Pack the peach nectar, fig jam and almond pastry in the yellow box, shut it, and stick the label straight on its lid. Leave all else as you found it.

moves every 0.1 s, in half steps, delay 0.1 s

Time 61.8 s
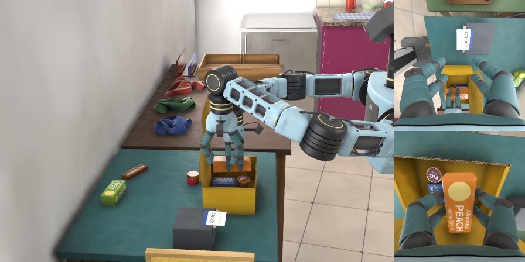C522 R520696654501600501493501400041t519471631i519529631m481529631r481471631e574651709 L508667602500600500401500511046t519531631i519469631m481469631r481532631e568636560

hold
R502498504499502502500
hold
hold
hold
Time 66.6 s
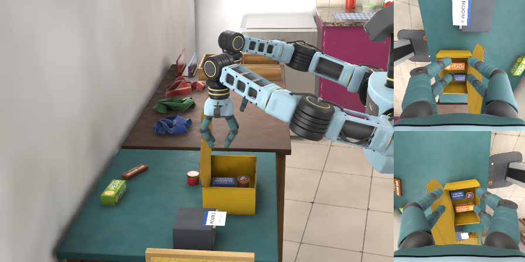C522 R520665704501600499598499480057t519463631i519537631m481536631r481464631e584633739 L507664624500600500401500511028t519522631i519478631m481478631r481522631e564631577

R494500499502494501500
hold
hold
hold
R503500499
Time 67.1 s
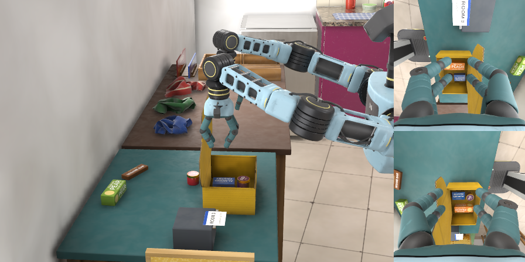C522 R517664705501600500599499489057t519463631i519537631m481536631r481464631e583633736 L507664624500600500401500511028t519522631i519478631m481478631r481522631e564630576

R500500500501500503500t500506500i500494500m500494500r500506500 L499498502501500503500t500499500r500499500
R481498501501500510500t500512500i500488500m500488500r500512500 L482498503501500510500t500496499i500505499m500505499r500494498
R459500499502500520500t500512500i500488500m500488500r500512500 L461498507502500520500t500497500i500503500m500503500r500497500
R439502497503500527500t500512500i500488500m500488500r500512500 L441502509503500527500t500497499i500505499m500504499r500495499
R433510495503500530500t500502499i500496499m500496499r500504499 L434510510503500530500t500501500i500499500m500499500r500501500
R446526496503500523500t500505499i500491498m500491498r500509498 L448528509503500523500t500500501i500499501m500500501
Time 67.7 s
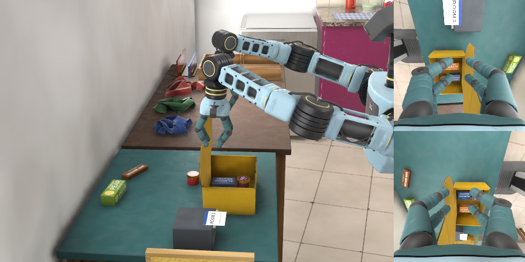C522 R511665705492600501599508489032t519477631i519525631m481524631r481475631e582633734 L501664625491600501401491511021t519519631i519482631m481481630r481518631e564630578

R465546496t500501500i500498500m500498500r500502500 L467546504i500499501
R485556498501500503500t500504500i500494499m500494499r500506499 L486556504499500502500
R496556500499500497500t500501501i500500501m500500501r500500501 L496554500499500497500r500500501
R502538501t500502500i500497500m500497500r500503500 L502538501500500496500
R503520499t500499501i500502501m500502501r500498501 L503520499
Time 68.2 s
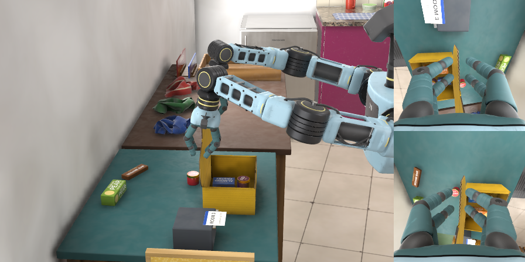C522 R502673704484599502598516489021t519481631i519518630m481518630r481482630e580637733 L494673627483599502402483511022t519519632i519481631m481481631r481520631e562634579

Rt500500501i500501501m500501501r500499501
hold
hold
hold
hold
hold
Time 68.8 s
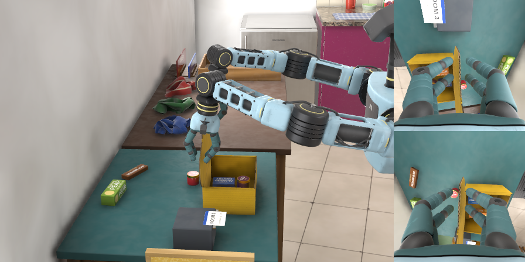C522 R502676704484599502598516489022t519481632i519519631m481519631r481481631e580638733 L494676627484599502402484511022t519519632i519481631m481481631r481519631e562636579

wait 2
Rt500507500i500494500m500494500r500506500 Lt500494500i500506500m500505500r500494500
hold
Rt500507500i500494500m500494500r500506500 Lt500493500i500506500m500506500r500494500
Rt500507500i500494500m500494500r500506500 Lt500494500i500506500m500506500r500494500
Rt500507500i500494500m500494500r500506500 Lt500494500i500506500m500506500r500494500
Rt500506500i500494500m500494500r500506500 Lt500494500i500506500m500506500r500494500
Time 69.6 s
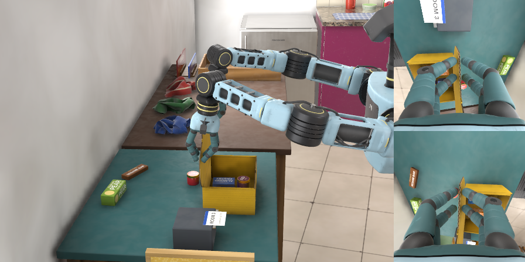C522 R502676704484599502598516489004t519491632i519512632m481511631r481489631e580638733 L494676627484599502402484511005t519510632i519489631m481488631r481512632e562636579

Rt500504499i500494499m500496499r500506499 Lt500495500i500506500m500506500r500494500
R503500499t500504498i500496498m500496498r500503498 Lt500497499i500503499m500502499r500498499
Rt500507497i500492496m500491496r500507497 Lt500494497i500507497m500506497r500494497
Rt500510495i500487494m500487494r500511495 Lt500491495i500512493m500511494r500489494
Ri500486493m500486493r500511494 Lt500490494i500514492m500513493r500487493
Rt500510495 Lt500491495i500514493r500488494
R508498498499510495500r500510495 L507498500499488497500m500512494
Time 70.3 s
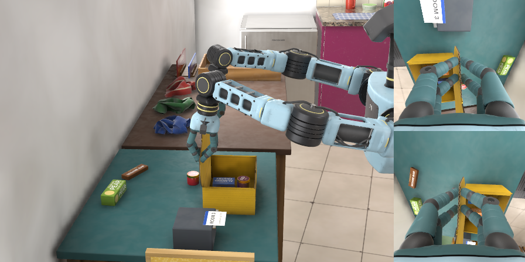C522 R502676704485599502598516489000t519494631i519509631m481508631r481494631e580638733 L494676627484599502402484511000t519506631i519492631m481492631r481507631e562636579

R514498496497530489500i500487494m500487494 L513496501500470488500i500513494
R520498493494552483500e489494468 L521496503501448482500
R524498491493566477500e488492458 L526498504503434476500
R526498487489574475500 L529498506506426474500
R528498484486578476500 L530498508509422473500
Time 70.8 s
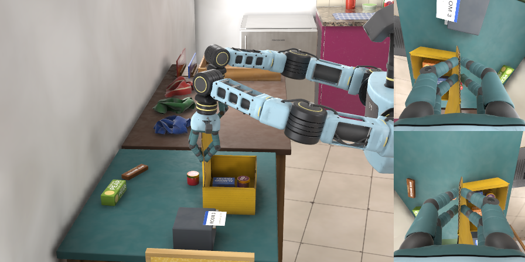C522 R505676704494600502594506466000t519494631i519508631m481508631r481494630e579638730 L496676627493600500401493487000t519506631i519492631m481492631r481506631e561635582

R527498481484580476500 L530498513511422474500
R526498480482580480500 L529498514511422477500
R522498478481580484500 L527498518514420480500
R520498474482580487500 L526498520516420484500
R518498473483580490500e509506528 L525498521517420487500
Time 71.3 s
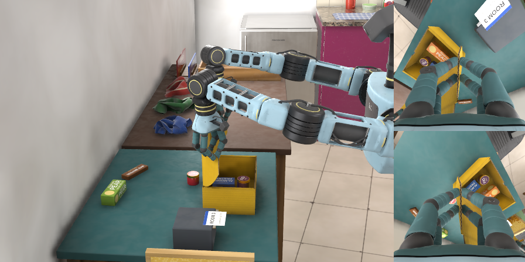C522 R510676700507599490560487421000t519495631i519509631m481508631r481494630e578639727 L501676629509599508424512436000t519506631i519492631m481492631r481506630e561637585

R516498472483580493500 L523498525516420489500
R513498470483580497500 L520498526517420491500
R511498469485580498500 L516498528515420495500
R514500471487572506500 L518502525514428504500
R524506475490558517500 L529508517514442515500
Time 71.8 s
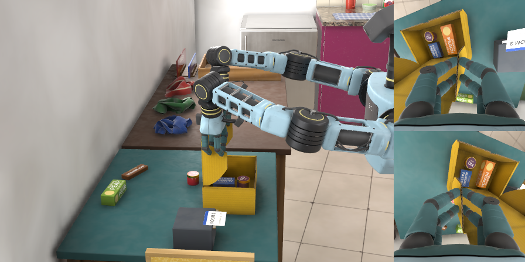C522 R512676694501597475505475403000t519495631i519509632m481508631r481493630e581641736 L505676635506597524473525407000t519506630i519492631m481492631r481507630e562639576

R537514480493538531500 L541514510513462529500
R548520486497520540500 L548520501512480539500t500493497i500515493m500513494r500489495
R552526491500508544500 L550526497509492545500
R551530493503500546500t500508497i500485493 L551530495508498546500
R550534494503498546500e560516560 L550536494506502545500
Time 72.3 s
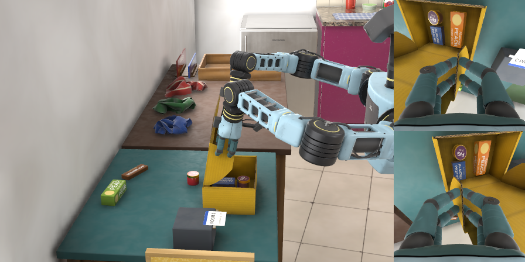C522 R518679690473593475484470406000t519495631i519510632m481508631r481494630e591644752 L512679637479593531495530405000t519505630i519491631m481492631r481506630e568641558

R546538492505498547500 L547538495506502545500
R543542493505498547500 L542542495506502545500
R541544494506498545500 L540546496505502547500t500493498m500514493r500490496
R537548496506496545500i500485492m500486493r500509496 L539548497505506547500e528556463
R533548499508494546500e530524520 L534548497502508548500e528592468
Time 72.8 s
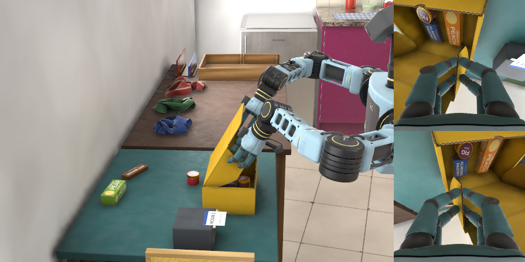C522 R527687689443579478495470405000t519495631i519510632m481508631r481494630e603648764 L521687636449579534484530406000t519506630i519491631m481492631r481506630e576645545

R529548498509494545500e534538520 L528548496501506545500e531612474
R524544498509494540500 L522544494501504542500e534608481
R522540499508494535500 L516540496499504537500e536594486
R519536499507496532500 L514534496499504534500e534574490
R514528499506496525500 L509524496499504525500e527550493
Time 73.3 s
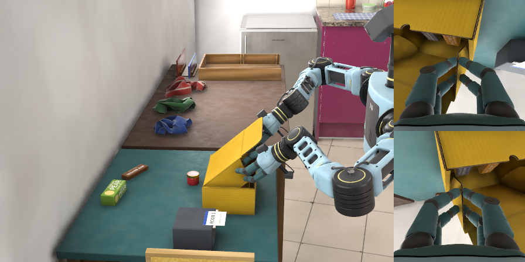C522 R532696689422559480507476403000t519495631i519510631m481508631r481494630e610656768 L526696635428559538471524407000t519505631i519491632m481492631r481507631e583665540

L506514497
R504508500
hold
hold
hold
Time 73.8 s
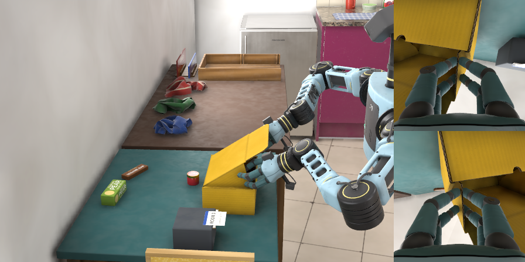C522 R534700689416550480511480403000t519495631i519510631m481508631r481493630e612660769 L527699634423551539467520408000t519505631i519491632m481492631r481507631e587671538

Rt500504499i500492497m500493497r500504499 Lt500497499i500508497m500507497r500495498
Rt501500500i500500499m500499500r500499500 Lt500499500i500499500m500499500r500501500
Rt500498500i500502500m500502500r500498500 Lt500502500i500498500m500498500r500502500
Rt500496500i500504500m500504500r500496500 Lt500504500i500496500m500496500r500504500
Rt500488499i500510499m500510499r500489500 Lt500512500i500491499m500490500r500510500
Rt500477498i500516499m500517499r500480500 Lt500517499i500489499m500488500r500515500
Rt500476498i500511499m500514499
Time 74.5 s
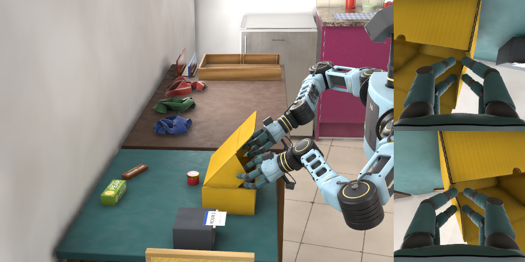C522 R534700689416551480511480403013t519488630i519517631m481515631r481485631e612660769 L527699634423551539467520408014t519514631i519484632m481485631r481514631e587671538

Rt500479499i500506500m500508500r500491500 Lt500505500r500506500
Rt500495501r500498500 Lr500501500
Rt500505501
Rt500507502
Rt500505501
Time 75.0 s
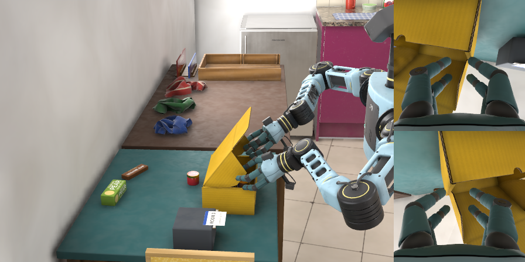C522 R534700689416551480511480403039t519471630i519526631m481526631r481473631e612660769 L527699634423551539467520408029t519523631i519478631m481478631r481522631e587671538

hold
hold
R507494500500502496500 L510496499499498495500
R520486498497504485500 L523488497497496485500e496502502
R533478499496504475500 L536478493497494473500e492498505
R542474499496504467500 L546472492495494465500
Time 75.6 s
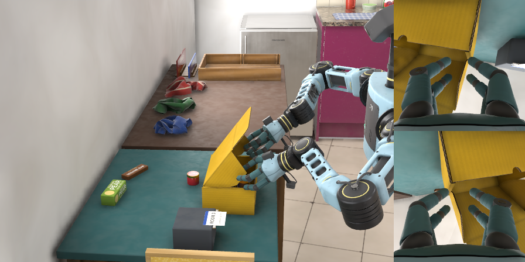C522 R534699689418553480510479403035t519474631i519526631m481526631r481474631e612659769 L528699634424553538469521407029t519522631i519478631m481478631r481522631e586671539

R544468500501502463500 L548472493487502467500
R544460500507498460500 L544476496473520475500
R541444505525484457500 L535484500458540489500
R538424511547464456500 L524492503449558505500
R530402513565440457500 L516498505443568515500
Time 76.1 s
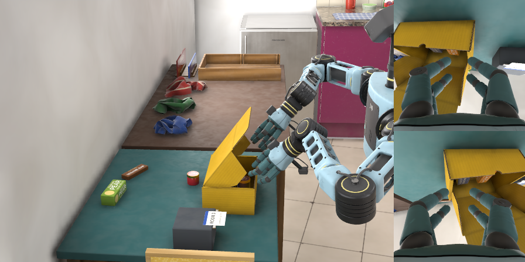C522 R543693690434573483504481402035t519474631i519526631m481526631r481474631e611651769 L537694633439572534466514407029t519522631i519478631m481478631r481522631e583667540

R521384508572422461500 L511502504441574521500
R509372501569410466500 L511502504440574523500
R497366494562406469500e444420437 L510504506440576523500e484478511
R485368482554404476500e445424428 L512502507440576523500
R470376468548404482500e444430418 L512502507440576523500
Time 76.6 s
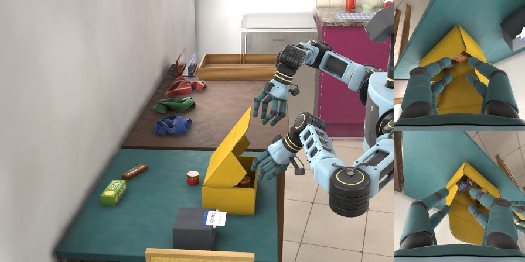C522 R547670692463593496554518418035t519474631i519526631m481526631r481474631e602636760 L540695634446578531425472440029t519522631i519478631m481478631r481522631e580664542

R458394452542408492500e445442412 L507510511446568521500
R446414438537416501500e449452410 L497528521458554517500
R442442429529430510500e456464414 L488544528472536512500
R444470421520450514500e462476419 L482554531
R453494422511468516500 L481554528494508503500
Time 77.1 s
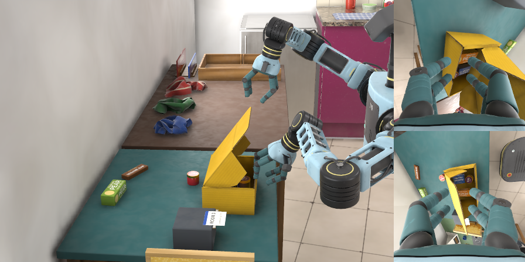C522 R538649682469595504592531474035t519474631i519526631m481526631r481474631e591623742 L540699637448581527415448492029t519522631i519478631m481478631r481522631e575661547

R466508427507484516500 L480552523
R479512446 L485540514
R490510469502498508500 L491524507
hold
hold
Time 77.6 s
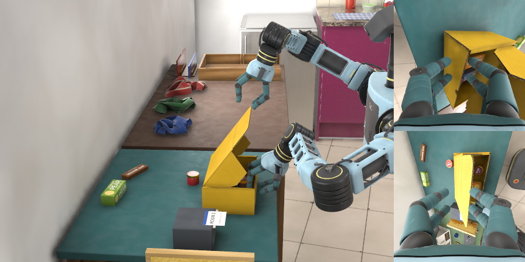C522 R531649668461592505591539490035t519474631i519526631m481526631r481474631e585622731 L536709641448581526415447497029t519522631i519478631m481478631r481522631e573666551

R502498501499500502500
hold
L502498501
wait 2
L501498503
hold
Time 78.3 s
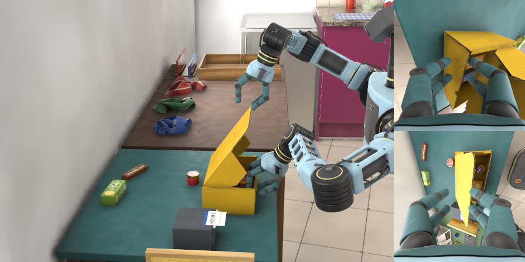C522 R531649668460592504591540490035t519474631i519526631m481526631r481474631e585622731 L536709641448581526415447497029t519522631i519478631m481478631r481522631e573666551

hold
L502498501
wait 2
R523530497502502517500t500505500i500495500m500495500r500504501 Lt500495500i500505500m500506500r500495500
R540556496503504530500
R534562497503504523500t500505500i500495500m500495500r500504500 Lt500495500i500505500r500495500
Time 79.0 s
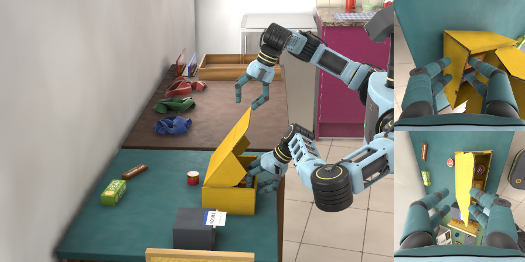C522 R531649668460591505591541490035t519474631i519526631m481526631r481474631e585622732 L536709642448581526415447497029t519522631i519478631m481478631r481522631e573666551

R513546501499502506500t500505500i500495500m500495500r500505500 Lt500495500i500505500m500506500r500495500
R495526501499500495500t500505500i500495500m500495500r500505500 Lt500495500i500505500m500506500r500495500
R490514501t500505500i500495500m500495500r500505500 Lt500495500i500505500m500506500r500495500
R497506501501500498500t500505500i500495500m500495500r500505500 Lt500495500i500505500m500506500r500495500
R503500499501500503500t500505500i500495500m500495500r500505500 Lt500495500i500505500m500506500r500495500
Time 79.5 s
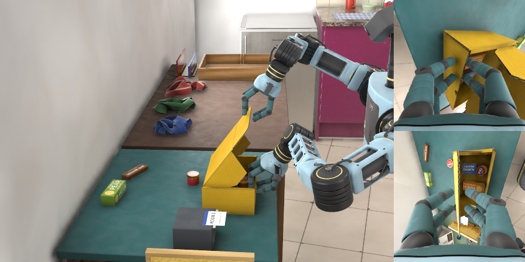C522 R534659668451587506586549489017t519483631i519517631m481517631r481481631e585625735 L536709642448581526415447497011t519513631i519486631m481488631r481513631e573666551

R504498500501500505500t500505500i500495500m500495500r500505500 Lt500495500i500505500m500501500r500495500
R504498500500500507500t500505500i500495500m500495500r500505500 Lt500500499i500505500r500495500
R503498502502500517500t500505500i500495500m500495500r500505500 Li500503500m500500499r500500499
R502498501503500527500t500505500i500495500m500495500r500505500e510492511 Lt500488495i500514493m500518492r500485493
R502498501505500535500t500500499i500495500m500495500r500505500 Lt500478489i500527482m500531481r500472482
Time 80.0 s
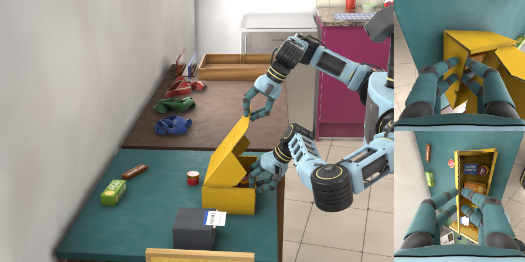C522 R534659667447585507584553489003t519491631i519510631m481510631r481488631e586625736 L536709642448581526415447497004t519511631i519491632m481489632r481510632e573666551

R502498501504500540500t500499500i500499500m500499500r500505500 Lt500472483i500536472m500538472r500463472
R502500501505500542500t500506498i500493497m500493497r500506497 Lt500474484i500534475m500536474r500464473
R502500501506500545500t500517492i500479488m500479488r500521488 Lm500534476
R504502500506500545500t500525485i500467477m500467477r500532477 Li500532476
R507506500507500543500t500527483i500464472m500464472r500535473 Lr500464472
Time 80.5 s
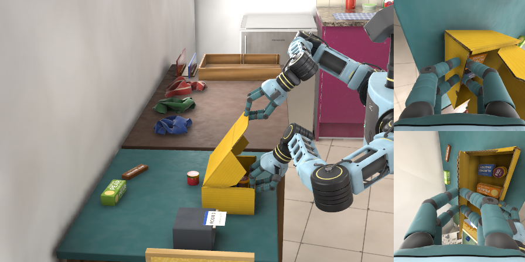C522 R533659668425566510565575491000t519493631i519507631m481507631r481493631e588624738 L536709642449582526415448497000t519508630i519494629m481494630r481508631e573666551

R510508499505500542500t500526483i500465473
R510510499504500544500i500466474m500465474
R510512499504500544500
R509514501505502542500
R509516501504502540500e484500468
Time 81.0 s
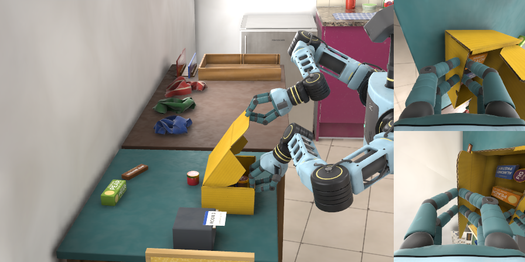C522 R534660668409539511539592495000t519493631i519505630m481506630r481493631e587624736 L536709642449582526415447497000t519508630i519494629m481494629r481508631e573666551

R510520499506502538500
R510532499504500533500i500467476m500467476r500536472
R510546499504500525500 Lm500532477
R507558500502502517500
R502560501i500469477m500468477
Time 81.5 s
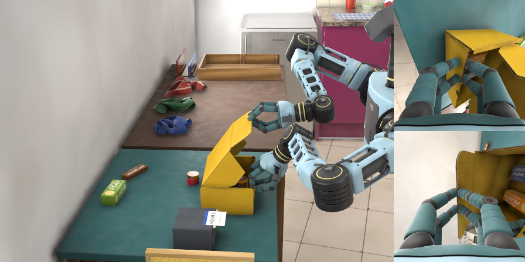C522 R535665667402514512514599498000t519492631i519505629m481505629r481492631e583625730 L536709642449582526415447497000t519508630i519494629m481495629r481508631e573666551

R496548502
Lm500532478r500463471
L504498500
Ri500467476m500467476
hold
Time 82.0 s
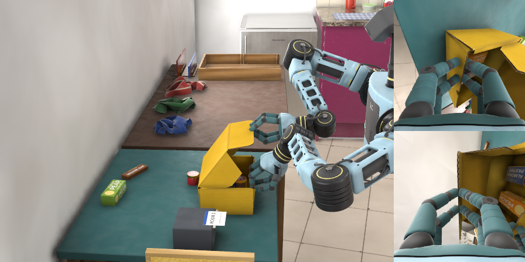C522 R536673667401510512510600498000t519493630i519505630m481506630r481494630e580629726 L536709642448582526415447497000t519508630i519494629m481495629r481508631e573666552

hold
R494518503499502486500t500521488i500473483m500472483r500528481
R492534502496502475500t500518491i500478487m500478487r500523486
R489546503496502463500t500515493i500482490m500482490r500519489
R488546505495502458500t500512495i500483492m500483492r500515492 Lt499475484m500531479r500463470
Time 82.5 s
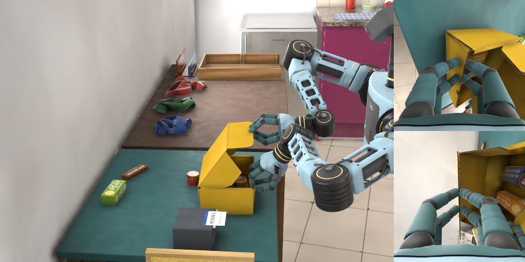C522 R536675667402515512515599498000t519494630i519507631m481507631r481494630e580630727 L536709642448581526415447497000t519508630i519494629m481495629r481508631e573666552

R484542504495500453500t500510496i500484492m500484493r500512494
R478538506494500450500t500508497i500484492m500485493r500509496
R474536505494500450500t500507497i500484491r500508497
R468534507494500450500i500482491m500483491
R464530507492500454500t500504499i500489495m500487494r500505499
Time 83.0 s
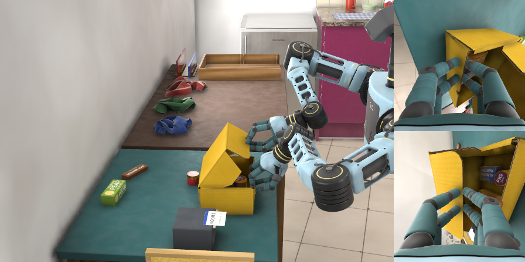C522 R533684668411545512544590495000t519496630i519510632m481511633r481495629e581633733 L536709642448581526415447497000t519508630i519494629m481495630r481508631e573666552

R466522506493500457500t500503499i500492496m500492496r500504499
R466516506493500461500
R466512506495500465500t500504498i500490495m500491496r500505498
R477506503495500469500t500505498i500489495m500490495r500506498
R495500501496500472500 Lr500462469
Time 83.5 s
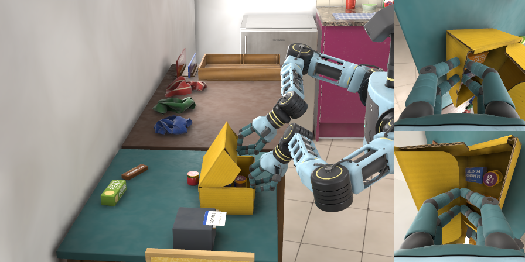C522 R525690669429570509569572491000t519496630i519508631m481507631r481496629e582635736 L536709642449582526415447497000t518508630i519494629m481495630r481508631e573666551

R514490499494500466500
R527484497494500459500t500501500i500495498m500495498r500501500
R535476495494500455500m500496498r500499500
R540472496493500452500t500501500i500495498
R542464495493500452500t500501499e501486491
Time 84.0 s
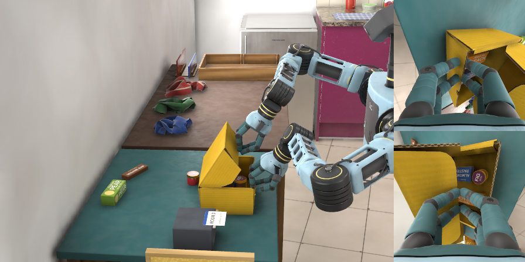C522 R528688668449586506585551489000t519495630i519508631m481508631r481495629e582634736 L536709642449582526415447497000t518508630i519494629m481495630r481508631e573666551

R542454495494500455500r500501500
R541440494496500467500i500495498
R536428493498500480500
R528424496500500496500
R520430498500500504500 Lt500475485m500531480r500462468
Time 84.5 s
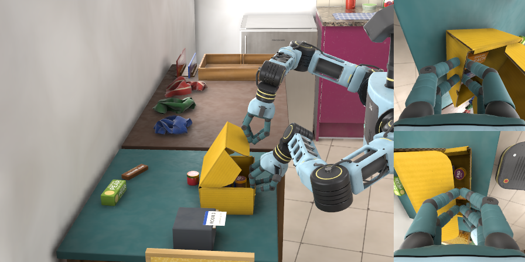C522 R536679667475597503596525487000t519495630i519508631m481507631r481493630e583631735 L536709642449582526415448497000t518508630i519494629m481495630r481508631e573666551

R512452500
R506474501500500504500i500496498
R503492502r500503499
hold
hold
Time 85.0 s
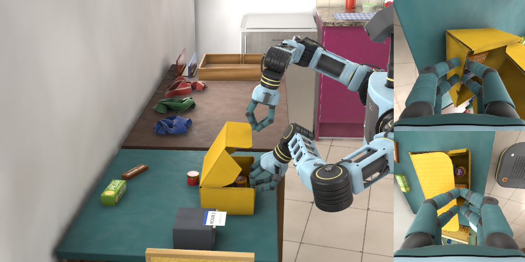C522 R538669667473596503595527487000t519495630i519508631m481507630r481493630e584627735 L536709642449582526415448497000t519507630i519494629m481494630r481508631e573666551

R491500499500498496500t500498501i500499499m500499500r500499500 Lt500487493i500518490m500517491r500478486
R478500498500498493500t500485502i500512501m500513502r500487502 L504494498t500499500i500499500m500501500r500501500
R466500499501496491500t500474502i500527501m500527501r500473502 L509476489501496503500t500502500i500498500m500498500r500502500
R463500497500496493500t500470500i500530500m500530500r500470501 L515458474502494501500t500504500i500497500m500496500r500504500
R463498497500496493500r500479499 L518446441500494500500t500510499i500490500m500489499r500509499
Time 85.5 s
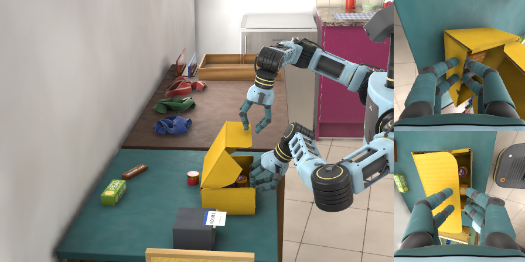C522 R534669667477597503597523489032t519476632i519524633m481523632r481477632e583628732 L536707641448581526415447496003t519510631i519491630m481491631r481511631e573666551

R463498497498498492500 L519448412500496500500t500516499i500484500m500483499r500514499
R463498497499498490500t500497499i500504499e489502468 L513456387499498502500t500512500i500488501m500487500r500511500
R463500497499498490500 L503464376497498505500t500505501
R462500498500496493500 L481476378490498513500
R463502499498496492500 L457490387483498520500
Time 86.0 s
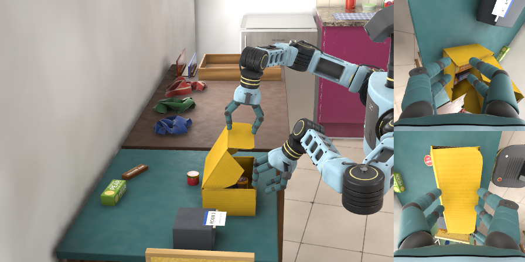C522 R526669666484599502598516491062t519461631i519539631m481539631r481461631e580629726 L538698620446580524416445494031t519524631i519477631m481476631r481523631e587659536

R469514501499498490500 L435504401479500527500i500499500
R478528501499498490500 L420514411476500532500
R495538501501500503500 L415522420475498534500
R509544501502500517500 L419528429478498533500
R518544501502500529500 L434538450483500525500
